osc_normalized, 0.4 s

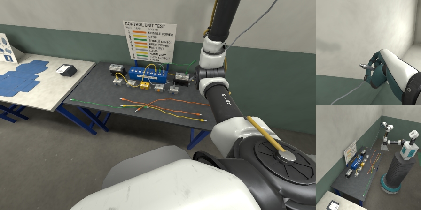R 401 -494 713, 38 -66 -65, 32 -56 76, 2, tips 16 35 106, 18 58 108, 7 45 62, -10 43 55, -22 42 50. Base. Head -18 55. Camera 62 -27 730, 54 -18 -82, -32 -95 0

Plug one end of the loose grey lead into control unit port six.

[-0.005, 0.001, 0.002, 0.000, 0.000, 0.000, 1.00, 0.000, 0.000, 0.000, 0.000, 0.000, 0.000, 0.000, 0.000, 0.000, 0.000, 0.000, 0.000, 0.000, 0.000, 0.000, 0.000, 0.000, 0.000, -0.225, 0.000]
